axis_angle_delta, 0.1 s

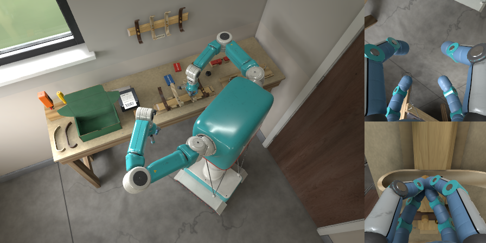R 350 -110 57, 0 1 -100, 30 -96 -1, 0, tips 0 -6 124, 7 0 124, 0 7 124, -7 0 124. L 295 330 205, 0 0 -100, -42 -91 0, 56, tips 0 34 123, 35 0 123, 0 -35 123, -34 0 123. Base. Camera -170 663 1363, 29 -38 -88, -78 -62 1

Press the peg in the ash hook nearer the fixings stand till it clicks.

right position: 0.0 0.0 -0.7; thumb: 0.0 0.6 -0.3; index: -0.8 0.0 -0.4; middle: 0.0 -0.8 -0.4; ring: 0.8 0.0 -0.4
left position: 0.0 0.0 0.0; gripper: 5.6; thumb: 0.0 0.0 0.0; index: 0.1 0.0 0.0; middle: 0.0 0.0 0.0; ring: 0.0 0.0 0.0
base: 0.0 0.0 0.0
